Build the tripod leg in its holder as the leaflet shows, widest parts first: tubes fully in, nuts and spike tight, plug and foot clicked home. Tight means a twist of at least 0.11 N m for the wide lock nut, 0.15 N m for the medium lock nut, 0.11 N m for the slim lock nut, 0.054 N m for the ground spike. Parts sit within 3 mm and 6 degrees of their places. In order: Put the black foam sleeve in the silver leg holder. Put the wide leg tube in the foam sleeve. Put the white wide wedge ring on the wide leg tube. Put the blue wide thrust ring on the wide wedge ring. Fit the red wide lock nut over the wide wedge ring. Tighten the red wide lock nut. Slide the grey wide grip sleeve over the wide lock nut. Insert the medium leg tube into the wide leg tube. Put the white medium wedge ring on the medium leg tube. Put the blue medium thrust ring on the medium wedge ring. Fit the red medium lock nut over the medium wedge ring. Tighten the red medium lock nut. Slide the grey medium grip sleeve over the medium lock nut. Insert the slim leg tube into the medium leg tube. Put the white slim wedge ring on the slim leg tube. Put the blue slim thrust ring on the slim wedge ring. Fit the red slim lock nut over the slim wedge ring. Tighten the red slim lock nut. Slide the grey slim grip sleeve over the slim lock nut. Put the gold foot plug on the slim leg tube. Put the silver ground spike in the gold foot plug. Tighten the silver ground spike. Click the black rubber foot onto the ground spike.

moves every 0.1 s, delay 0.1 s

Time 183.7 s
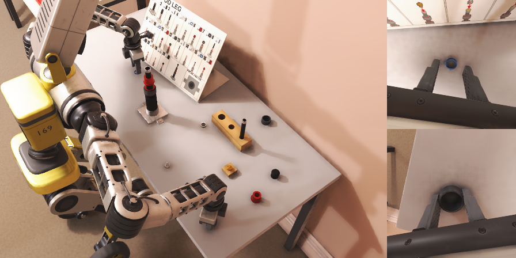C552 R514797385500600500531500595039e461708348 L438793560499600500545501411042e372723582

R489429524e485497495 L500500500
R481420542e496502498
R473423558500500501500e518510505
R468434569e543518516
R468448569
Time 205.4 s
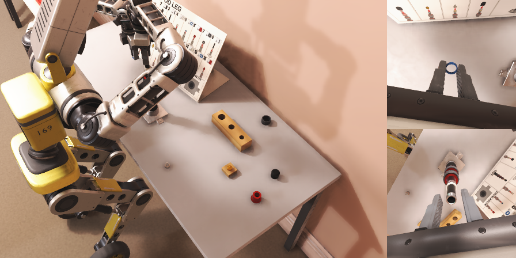C552 R460725502500600500505500600034e489672436 L440769556500600501546500411020e372717582

R514475486500501500500 L510447474
R526484473500502500500 L511450469
R536492462500502500515e512505456 L513453466
R542500456500503500500e512511450 L514455463
R543505455500503500500e512517450 L514457461e532467482
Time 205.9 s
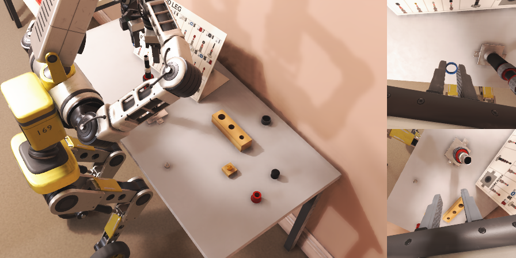C552 R473715489500600501507499600048e492671423 L446741540500600501546501411020e385703579

R544510455499503499500e510521452 L515461459e530462477
R544512455499503499500e507523454 L517463456e532465473
R543514455499503500500e503525456 L517467453e533471470
R543516456500503500500e500526458 L517471453e528467466
R542518456500503500500e498526461 L516481456e523472466
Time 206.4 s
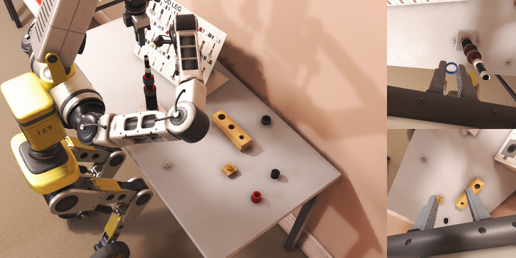C552 R496722464500600500513500599049e496683396 L454721516499600501546501411020e403685566

R542519456499503500500 L514493463e521484473
R542521457499503499500 L509506477
R541522458500503499500 L504514490
R541524459500504499500 L501512497
R541527459499504500500 L500506499
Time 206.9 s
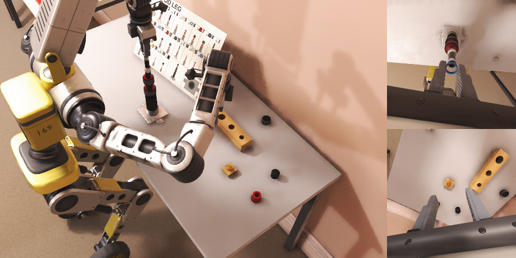C552 R519733441500600501519499598049e493697377 L460721502500600500546500411020e412678555

R540530460499503500500
R539532461500503499500
R537535463500503499500
R535539465500503499500
R532545469500503499500
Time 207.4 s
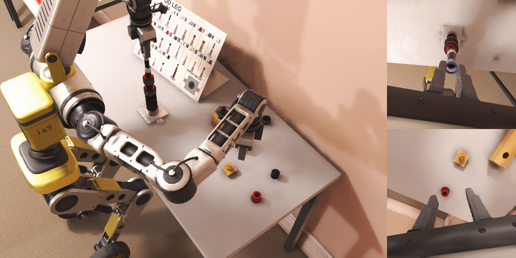C552 R538748421499600500524500597049e490707369 L460722502500600500546500411020e413679555

R529549472500503499500e500505500
R523554478500503499500e503504503
R518555485500502499500e506508506
R511550492500502499500
R505540497
